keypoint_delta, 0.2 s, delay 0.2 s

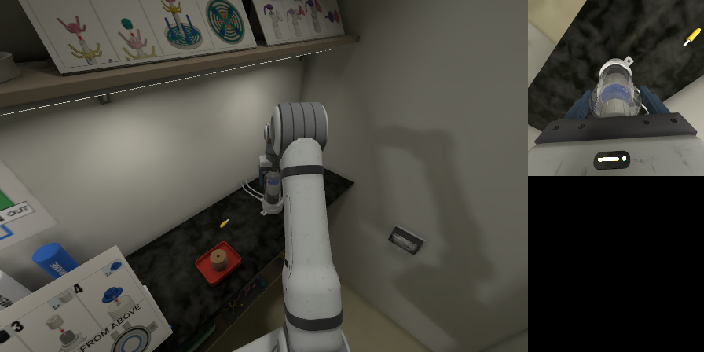R 39 575 701, 0 100 0, -100 0 -10, 88. Base. Camera 726, 0 61 79, 100 0 0

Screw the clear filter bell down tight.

R501500499476500508523500493 B500500500
